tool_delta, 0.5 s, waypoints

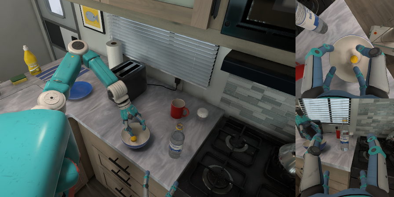R 53 691 317, 37 10 92, 63 70 -33, 126, tips 0 -73 123, 73 0 123, 0 73 123, -73 0 123. L -45 712 612, 39 87 -29, -46 -9 -88, 73, tips 0 44 123, 43 0 123, 0 -43 123, -42 0 123. Camera 819, 1 65 76, 100 -1 0

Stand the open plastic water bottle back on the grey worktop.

R500501499t500500500i500500500m500500500r500500500 L619512510551521528553t500529499i530500500m500470500r470500500
